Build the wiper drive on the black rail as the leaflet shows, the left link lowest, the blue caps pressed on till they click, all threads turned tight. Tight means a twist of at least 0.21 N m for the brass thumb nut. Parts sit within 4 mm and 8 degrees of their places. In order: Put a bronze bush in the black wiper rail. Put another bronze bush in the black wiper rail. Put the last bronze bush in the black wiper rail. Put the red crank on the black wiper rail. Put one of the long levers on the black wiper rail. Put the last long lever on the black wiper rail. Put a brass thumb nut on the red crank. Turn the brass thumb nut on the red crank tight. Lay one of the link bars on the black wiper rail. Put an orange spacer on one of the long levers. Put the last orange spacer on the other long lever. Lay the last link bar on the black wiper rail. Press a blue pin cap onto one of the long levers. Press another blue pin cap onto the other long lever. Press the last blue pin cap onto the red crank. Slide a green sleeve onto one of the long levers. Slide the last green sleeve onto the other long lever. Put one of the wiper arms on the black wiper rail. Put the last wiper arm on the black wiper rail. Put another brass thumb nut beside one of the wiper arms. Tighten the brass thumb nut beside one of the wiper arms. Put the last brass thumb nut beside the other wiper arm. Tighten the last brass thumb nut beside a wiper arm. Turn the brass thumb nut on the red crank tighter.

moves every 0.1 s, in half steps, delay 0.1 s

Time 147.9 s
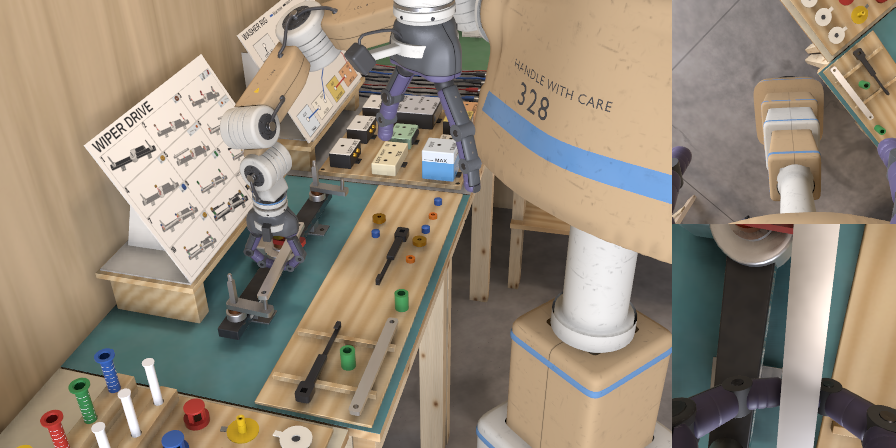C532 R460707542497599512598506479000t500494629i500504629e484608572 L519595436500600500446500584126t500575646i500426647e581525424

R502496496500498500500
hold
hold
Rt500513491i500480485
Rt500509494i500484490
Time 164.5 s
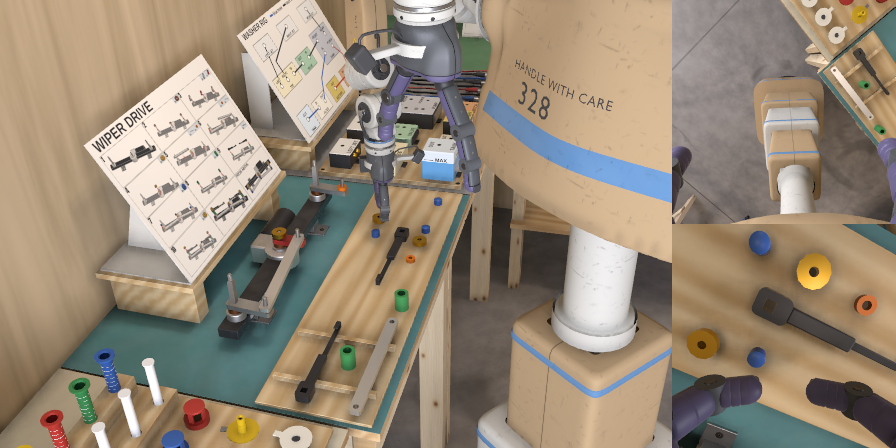C532 R512710586499600501508501400027t500478630i500521631e508586606 L519595436500600500446500584126t500575646i500426647e580525424

R551532434498500498500
R534524457
R521516475
R511506488
hold
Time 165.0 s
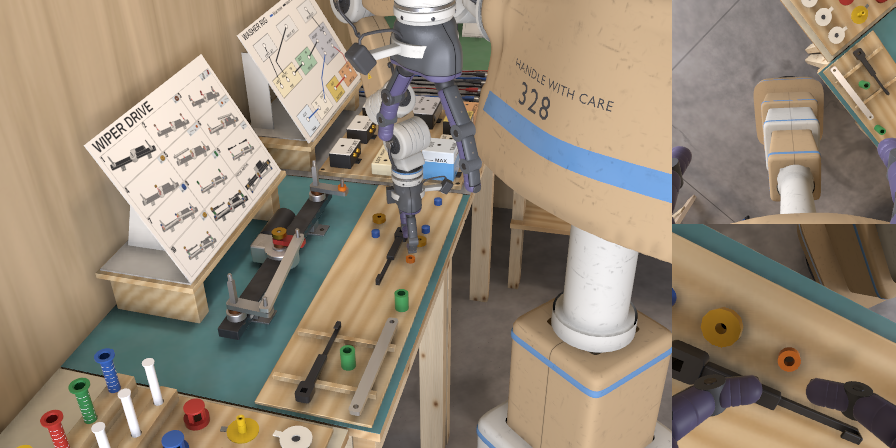C532 R523717571500600500508500400027t500478630i500521631e506601602 L519595436500600500446500584126t500575646i500426647e580525424

hold
hold
R502508500
R502520500
R502532500
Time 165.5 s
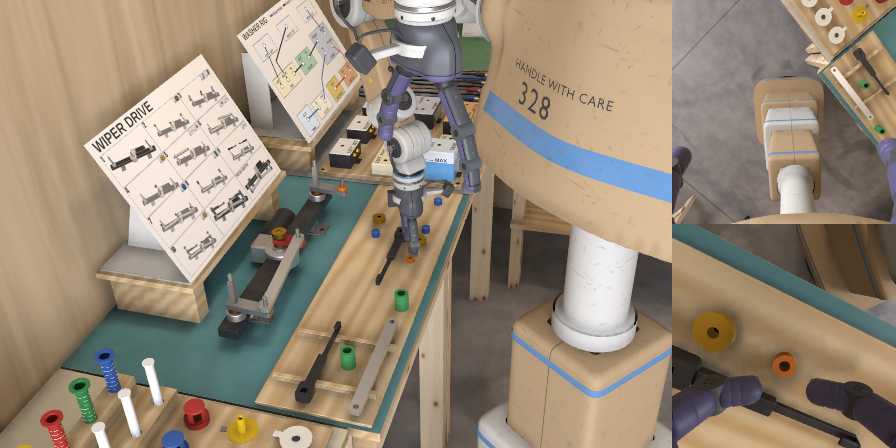C532 R523719571500600500508500400027t500478630i500521631e506602602 L519595436500600500446500584126t500575646i500426647e580525424

R502538498
R504530498
R504518500
R502506500e494508492
hold
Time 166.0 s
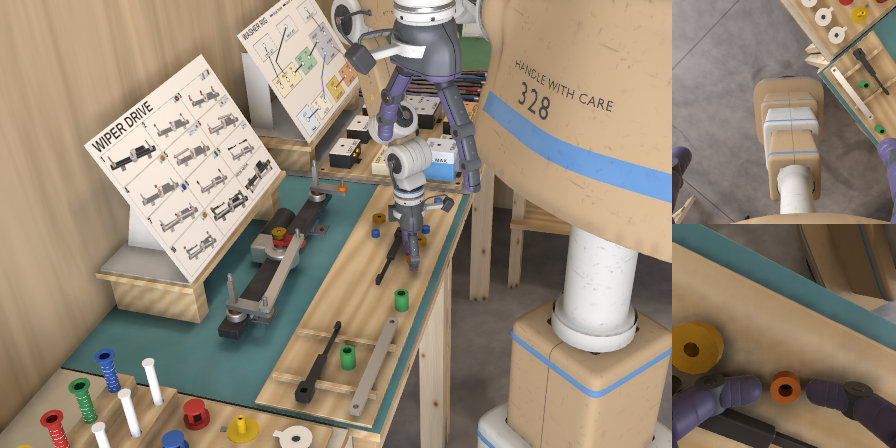C532 R523727571500600500508500400027t500478630i500521630e507609600 L519595436500600500446500584126t500575646i500426647e580525424

hold
Rt500505500i500496500
R502498500500502500500
Ri500495500
Rt500503500i500496500
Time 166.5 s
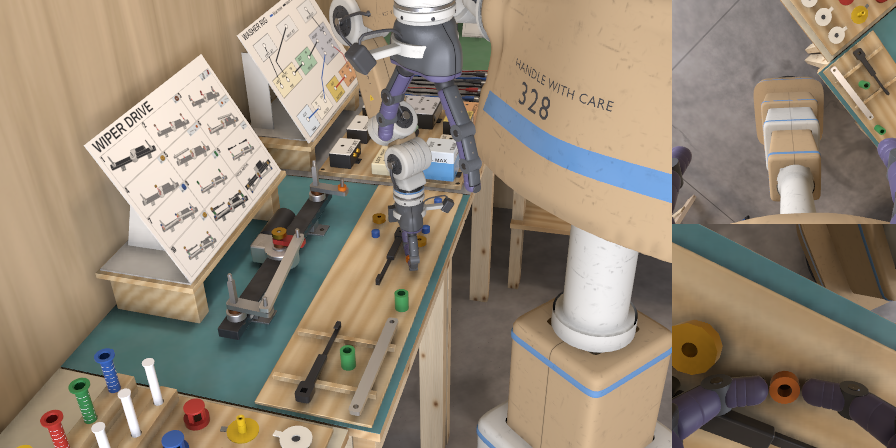C532 R523727571500600500507500400019t500482630i500518630e506609599 L519595436500600500446500584126t500575646i500426647e580525424

Ri500496500
Rt500499500i500500501
Rt500499499i500497498
Rt500502498i500493497
Rt500505497i500491495
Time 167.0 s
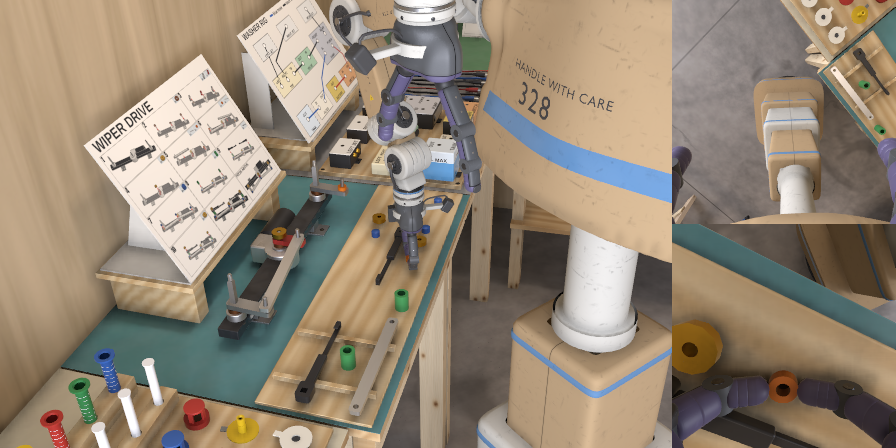C532 R523727571500600500507500400016t500483629i500515630e506609599 L519595436500600500446500584126t500575646i500426647e580525424

Ri500493497
Rt500507498i500492497
Rt500506498
hold
R504496498t500506498i500490496
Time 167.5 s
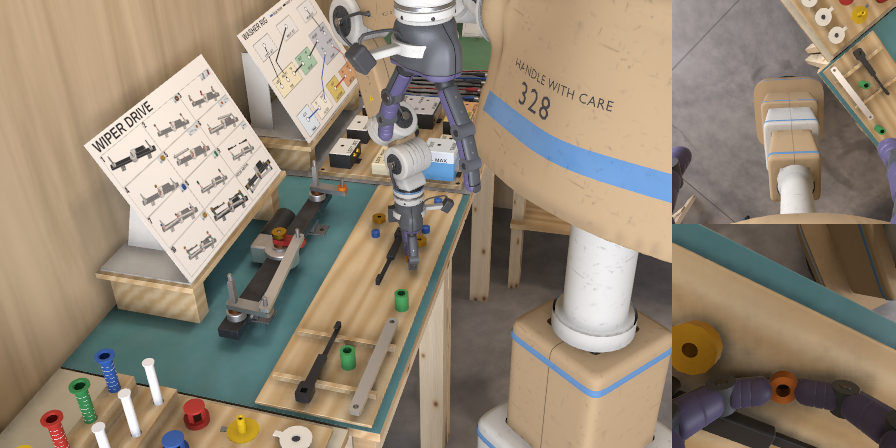C532 R523727571500600500507500400013t500484629i500514630e506609599 L519595436500600500446500584126t500575646i500426647e580525424

R502486498
R500474498
R490460490500504500500
R475452477500510500500
R452452456500518500500
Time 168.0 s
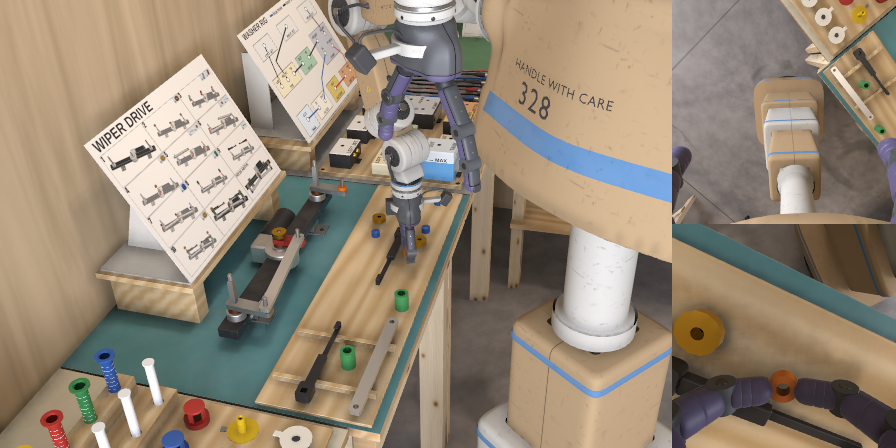C532 R521721569500600500505500400013t500485630i500514631e505606600 L519595436500600500446500584126t500575646i500426647e580525424

R431458439500526500500
R417460432502530500500
R417462430502530500500
R415460428500530500500
R415460428500532500500
